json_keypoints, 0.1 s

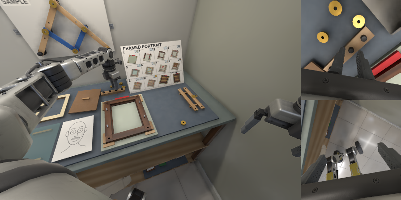R 379 -239 176, 0 0 -100, -22 -97 0, 110. L 555 445 55, 0 0 -100, -35 -94 0, 25. Base. Head 21 44. Camera 117 30 479, 67 26 -70, 36 -93 0
{"right": {"points": [379.2, -239.0, 296.0, 393.6, -175.7, 176.0, 364.6, -302.4, 176.1]}, "left": {"points": [555.1, 445.2, 174.8, 547.2, 424.3, 54.8, 563.3, 466.7, 54.9]}, "base": [0.0, 0.0, 0.000], "head": [0.373, 0.769]}

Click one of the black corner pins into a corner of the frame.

{"right": {"points": [379.1, -239.0, 296.1, 393.5, -175.6, 176.1, 364.5, -302.4, 176.2]}, "left": {"points": [554.2, 445.4, 163.5, 546.6, 424.4, 43.5, 562.7, 466.8, 43.6]}}
